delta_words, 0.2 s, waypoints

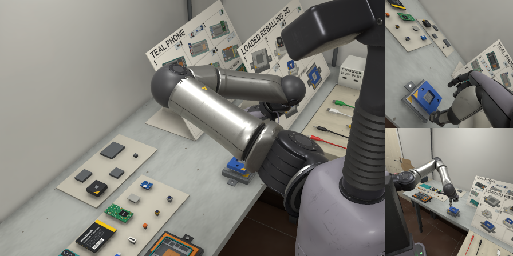R 104 781 952, 0 100 0, -84 0 54, 41, tips 12 3 104, 12 75 105, 5 37 63, -8 34 55. Base. Camera 900, -3 61 79, 100 6 0

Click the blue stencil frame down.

R right 8 up 17 near 5 tipaway 0t500500500i500500500m500500500r500500501 B500500500
